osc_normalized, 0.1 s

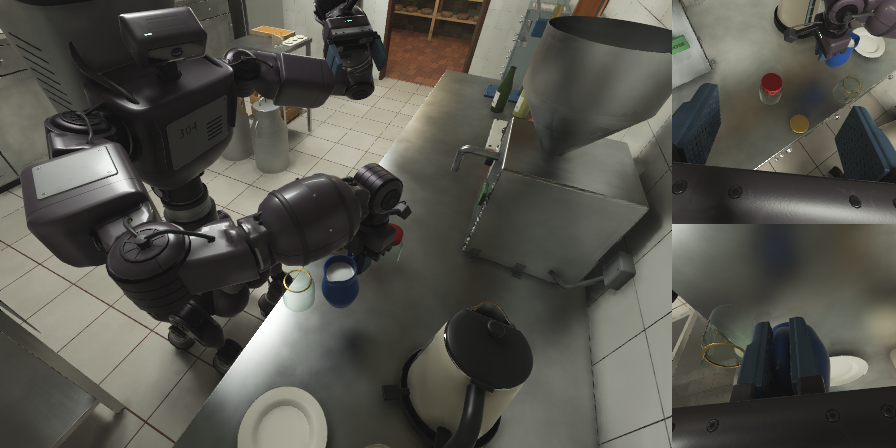R 679 -121 138, -2 -15 -99, 97 -25 2, 13. L 528 168 412, 67 -55 -49, -65 -76 -3, 94. Camera 802 -522 646, -29 65 -70, 90 44 4

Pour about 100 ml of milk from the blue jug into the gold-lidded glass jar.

[-0.028, 0.056, 0.011, 0.021, -0.011, -0.075, 1.00, 0.000, 0.000, 0.000, 0.000, 0.000, 0.000, -1.00]
